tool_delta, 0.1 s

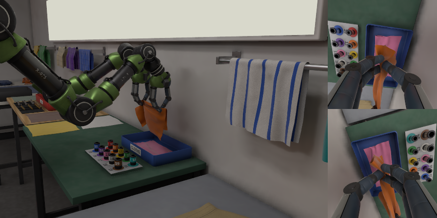R -14 265 1245, -1 100 0, -91 -1 -41, 0, tips 0 -5 146, 12 5 147, -12 4 147. L -102 265 1382, 0 100 0, 82 0 57, 0, tips 0 6 146, 12 -5 147, -12 -6 148. Base. Camera 487, 0 21 98, 100 0 0

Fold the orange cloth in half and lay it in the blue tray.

R501500500500500500501t500526484i500478488m500478488 L499500500t500472483i500520489m500523487 B500503500
